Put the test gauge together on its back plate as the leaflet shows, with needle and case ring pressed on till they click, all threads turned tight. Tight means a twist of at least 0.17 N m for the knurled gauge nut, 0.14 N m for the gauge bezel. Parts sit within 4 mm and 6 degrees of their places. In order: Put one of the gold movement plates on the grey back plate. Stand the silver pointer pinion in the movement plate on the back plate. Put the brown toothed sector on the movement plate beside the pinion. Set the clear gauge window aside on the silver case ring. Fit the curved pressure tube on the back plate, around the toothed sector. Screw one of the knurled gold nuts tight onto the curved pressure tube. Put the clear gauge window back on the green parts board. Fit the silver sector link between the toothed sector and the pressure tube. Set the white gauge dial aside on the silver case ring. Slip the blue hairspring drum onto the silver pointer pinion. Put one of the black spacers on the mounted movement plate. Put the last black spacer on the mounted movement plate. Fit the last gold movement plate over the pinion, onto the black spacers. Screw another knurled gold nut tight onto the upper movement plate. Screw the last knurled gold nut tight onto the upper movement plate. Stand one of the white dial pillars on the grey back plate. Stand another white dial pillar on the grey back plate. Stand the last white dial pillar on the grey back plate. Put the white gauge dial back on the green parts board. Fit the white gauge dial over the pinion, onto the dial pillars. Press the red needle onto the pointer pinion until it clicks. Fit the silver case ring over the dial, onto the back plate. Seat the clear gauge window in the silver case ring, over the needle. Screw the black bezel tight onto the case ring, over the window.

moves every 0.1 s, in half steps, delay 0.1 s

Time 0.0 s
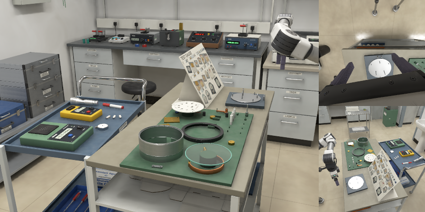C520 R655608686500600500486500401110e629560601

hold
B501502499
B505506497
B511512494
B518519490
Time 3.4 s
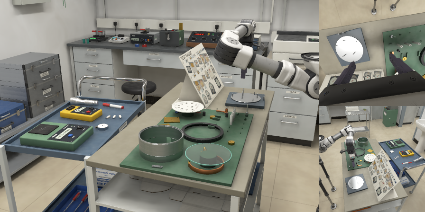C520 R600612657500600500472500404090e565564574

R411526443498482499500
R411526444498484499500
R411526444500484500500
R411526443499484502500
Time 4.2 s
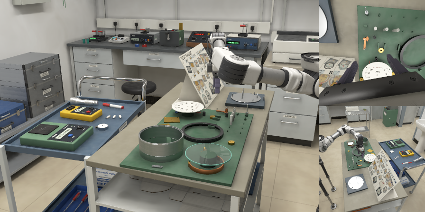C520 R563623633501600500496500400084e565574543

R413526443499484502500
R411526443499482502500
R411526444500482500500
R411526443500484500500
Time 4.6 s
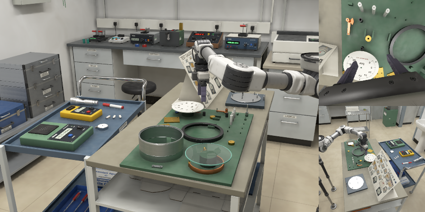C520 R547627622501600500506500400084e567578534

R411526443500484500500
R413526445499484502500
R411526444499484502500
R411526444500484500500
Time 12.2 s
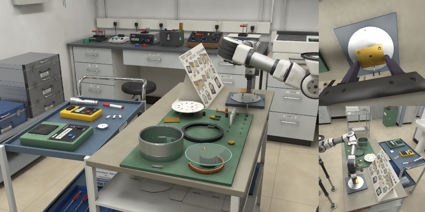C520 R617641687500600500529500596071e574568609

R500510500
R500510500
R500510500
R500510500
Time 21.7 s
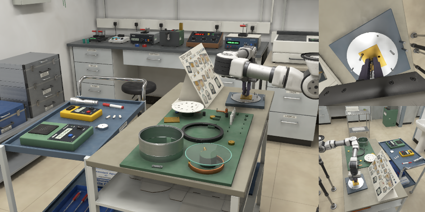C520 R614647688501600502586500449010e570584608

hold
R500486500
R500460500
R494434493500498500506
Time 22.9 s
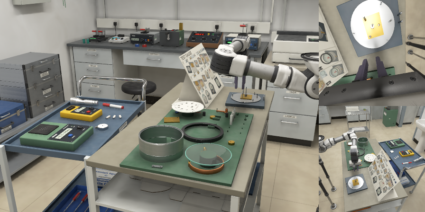C520 R601631669501600502594500465023e563575582

R438510410498476499500e494514397
R439516413497478501500
R440520416497478501500
R453530432498482499500
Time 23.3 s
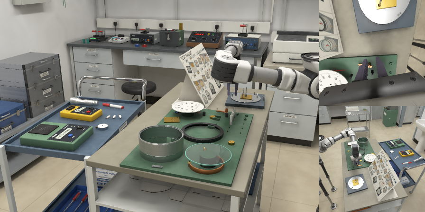C520 R588633650500600502598500482023e561578561

R472544458498488499500
R488542482
R495524496
hold
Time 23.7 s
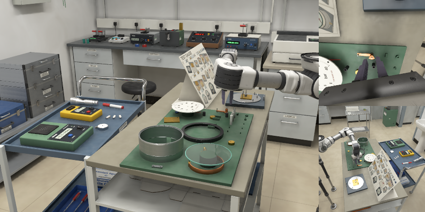C520 R580642638501600500600499492023e562581549

hold
hold
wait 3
R502518501
R502536501
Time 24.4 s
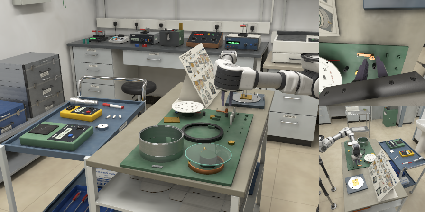C520 R579642638500600500600500492023e562581549

R502538501
R499526502502500501500
R500512500
R500504500500500500477
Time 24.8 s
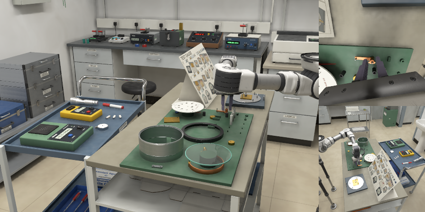C520 R580648638501600500600499492023e562584550

hold
hold
hold
hold
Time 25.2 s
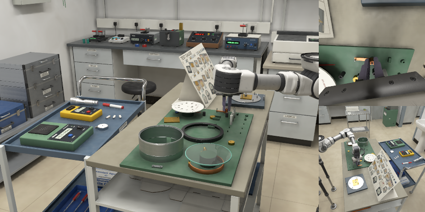C520 R580649638500600501600500492012e562585550

hold
R500498500
R500484500
R500468500
R501446503500502500500
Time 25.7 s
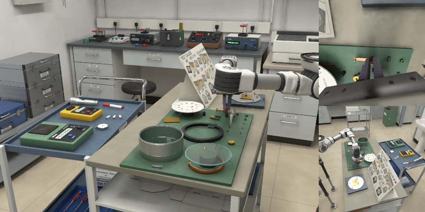C520 R580647638500600501600500492010e562584550

R509434508500510500500
R528438532500530500500
R547452557500552500500
R561468576498566499500
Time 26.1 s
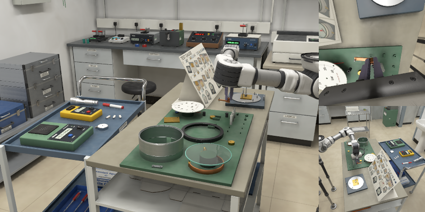C520 R583635643500600501598500478010e562578552

R568482581500572500500
R569488584500576500500
R569488584502576501500
R570488585502576501500
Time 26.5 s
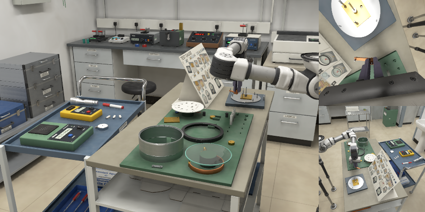C520 R597631659501600500573499432010e562577574

R570488585502576501500
R569490584500576500500e528514608
R568498581500572500500e533516601
R559528571500562500500
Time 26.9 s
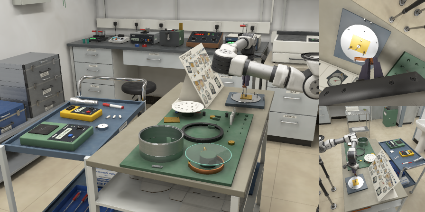C520 R609629675500600500534500406010e566578596

R544558554502550501500
R525568533503528499500
R510562513503510499500
R500536500
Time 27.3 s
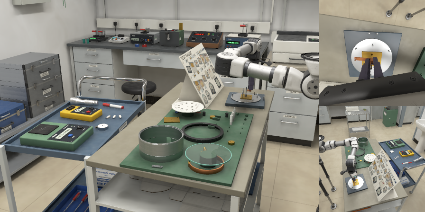C520 R619640687500600500498500400010e571584610

R499514497500500500500
hold
hold
hold
hold
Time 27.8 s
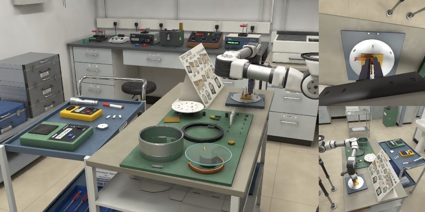C520 R619643687500600500498500400010e571586610

hold
R500502500
R500504500499500502500
R502506501
R502510501499500502500
R502512501
R500500500
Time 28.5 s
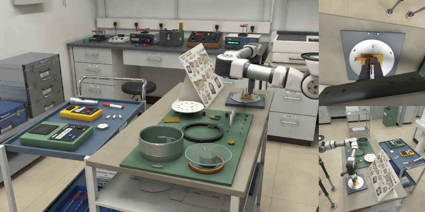C520 R620643687499600500498500400010e571586611

R500498500500500500500
hold
hold
hold
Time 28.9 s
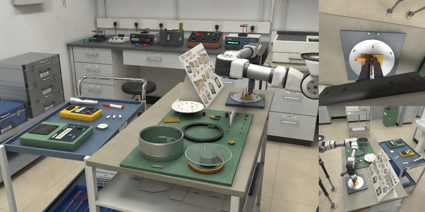C520 R620644687499600500498500400010e571586611

hold
R500494500
R500488500
R500490500
hold
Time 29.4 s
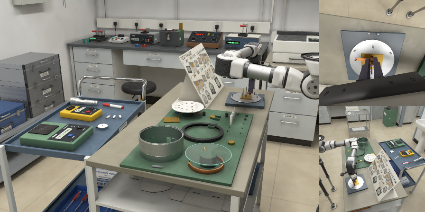C520 R620642687499600500498500400010e571585611

hold
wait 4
R500502500501500498500
R500504500501500494500
R500506500500500489500
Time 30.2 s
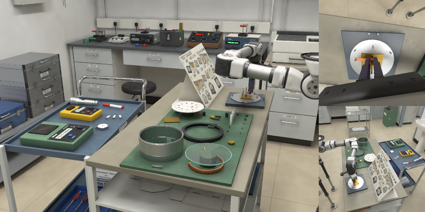C520 R620642687499600500498500400010e571585611

R500508500500500485500
R503508499500502485500
R503508499499502487500
R502506501499500491500
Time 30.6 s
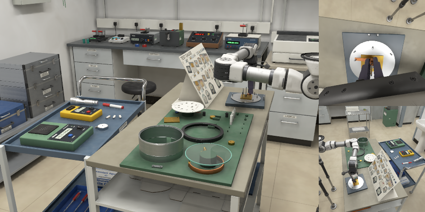C520 R620644686508600500498500400010e570589608

R500508500
R500510500
R500510500
R500506500
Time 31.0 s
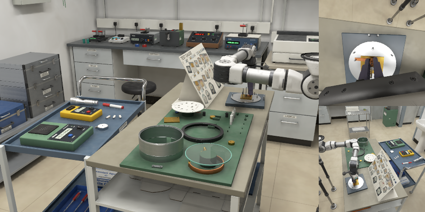C520 R620646687512599500498500400010e569592608

hold
hold
R500502500500500500510
R500502500500500500507
hold
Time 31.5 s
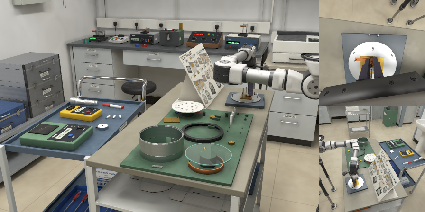C520 R620646687512599500498500400010e569592608

hold
R500484500
R500456500
R497428492500498500497
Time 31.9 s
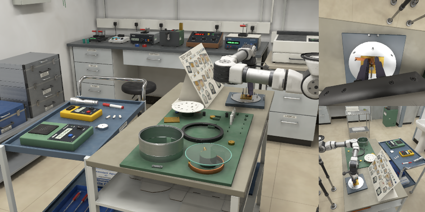C520 R620644687512599500498500400017e569592608

R491408481502492501500
R480416456506478502500
R465444429510462502500
R454474409513452501500
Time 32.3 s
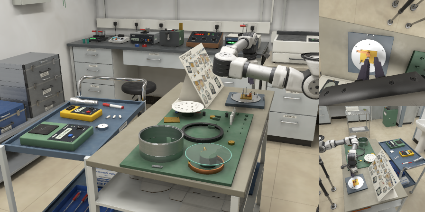C520 R617628680511599504508503400014e568583603

R451492401515448500500
R450498398516448498500e477510355
R450498398514448497500e487522353
R449498400515450496500e500526348
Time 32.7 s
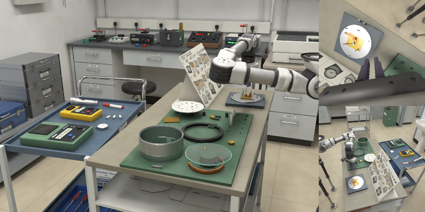C520 R608625663507598517539513409014e561582575

R451500401517450492500
R452498399517450490500
R452498399517450490500
R449496400518450488500
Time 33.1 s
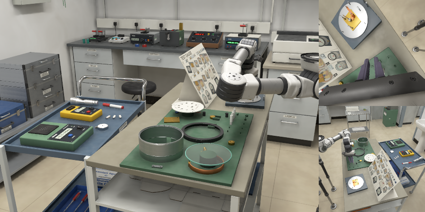C520 R597624639503594533573520435014e564588542

R449496400517450486500
R452496399518452484500
R452498399519454482500
R452498399519454480500
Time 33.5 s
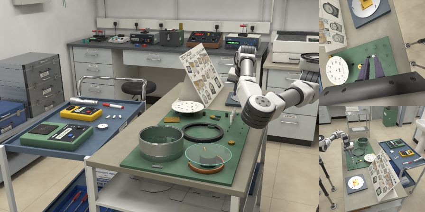C520 R587623618499589546593518467014e580600510

R452496399520454478500
R452494399520456478500
R450494398521458476500
R451496401522458475500
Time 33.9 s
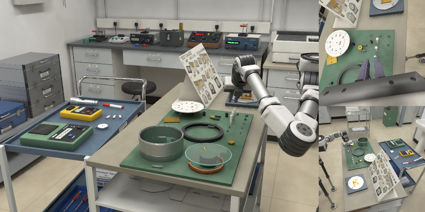C520 R577622597495581558600505501014e607616491

R451496401523458473500
R452494399523460473500
R452494399523462471500
R452494399524464469500
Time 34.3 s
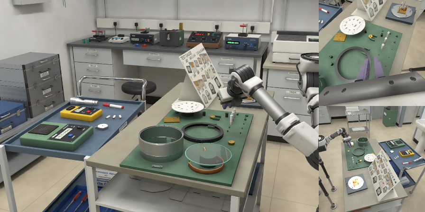C520 R567621576491572569594483529014e627627486

R452494399525464467500
R455494398526466465500
R456496399526466465500
R457498397527468463500
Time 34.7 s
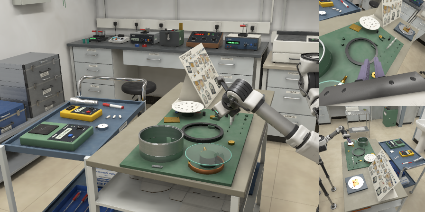C520 R557620555489560579577455545014e637631485

R460498396527470463500
R465500394527472462500
R468502393528474460500
R474508393529474458500
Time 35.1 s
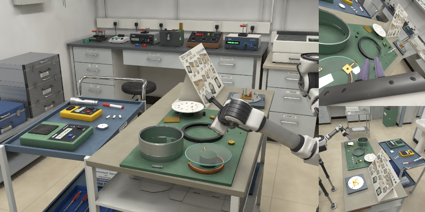C520 R549620533486547587551428547014e640630485

R481512392527476457500
R492518392527478457500
R500524393529482458500
R507542403527484462500
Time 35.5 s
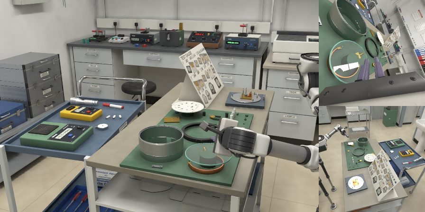C520 R546623510483533593518408536014e639627484

R508564416521488466500
R506576441515492476500
R501574472507498488500
R501556494502500496500
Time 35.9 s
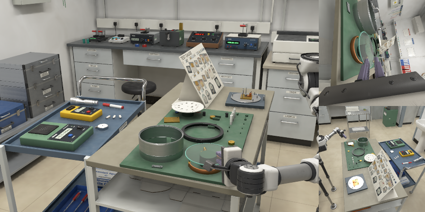C520 R547636495481523596496403522014e636628484

R500526500
hold
hold
hold
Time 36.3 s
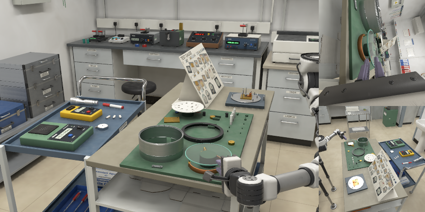C520 R548641494482523596495403522014e635630486

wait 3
R492506503501500498500
R486512507501502498500
R486514518
R491510527
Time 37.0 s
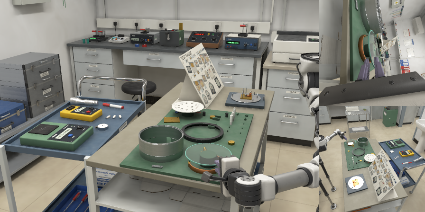C520 R546642495482523596494403522014e634630486

R493506525
R496502520
R497498512
R500492504
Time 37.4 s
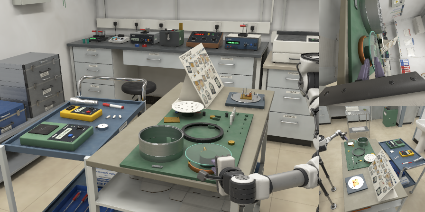C520 R545644500483523596494403522014e634632487

R499484502
R499480502
R500478504
R500478504
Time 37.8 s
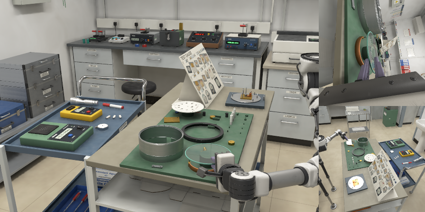C520 R544641501483523596494403522014e634632486

hold
hold
hold
R500500500501500498486
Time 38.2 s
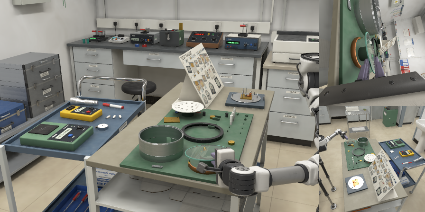C520 R544638501483523596494403522014e635631486

hold
hold
hold
hold
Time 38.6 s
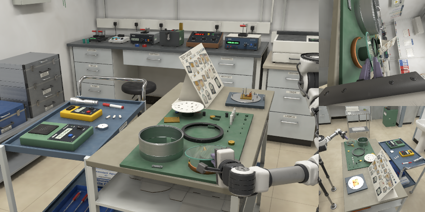C520 R544638501483523596494403522003e635631486

hold
R501496498502500501500
R501490498508500501500
R501482498517500505500
R501476498524500506500
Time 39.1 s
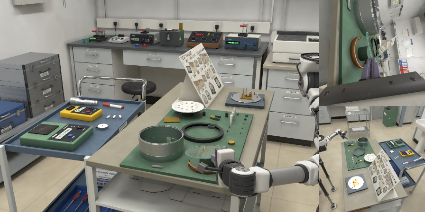C520 R544637501483521596494402520002e634631486

R496460498526500505500
R489438504523500503500
R468438514516500503500
R433462530
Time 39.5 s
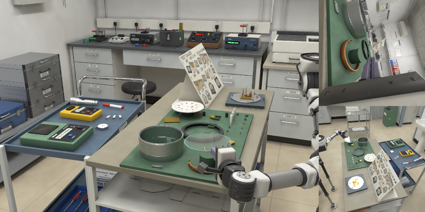C520 R544631501482505598497400505002e632633487

R406486542504502502500
R398496545
R398498545
R400500546500500500500
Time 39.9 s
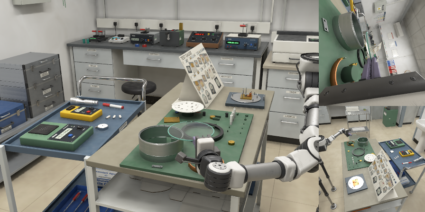C520 R527624508483500599498400500002e617628490

R406506542
R419516537500500500500
R441528527
R468536514
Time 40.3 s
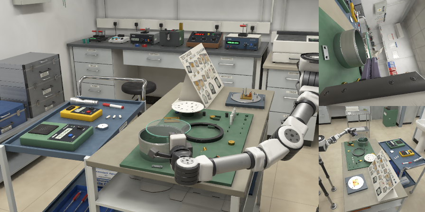C520 R508625517484500599498400500002e598622498

R488532503500500500500
hold
hold
R500500500
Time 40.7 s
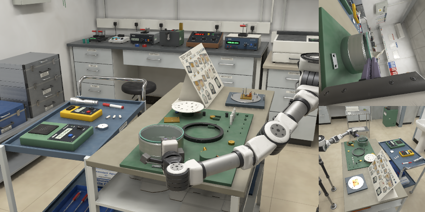C520 R504631519484500599498400500002e592621503

hold
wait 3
R500502500502500501500
R499506502
R501508503
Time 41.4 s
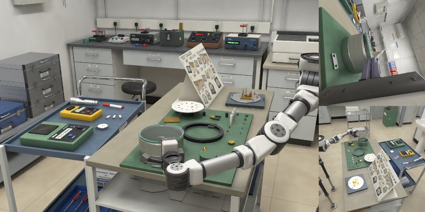C520 R504631519484500599498400500002e592621503

R501508503
R502510501
R499510502
R499510502
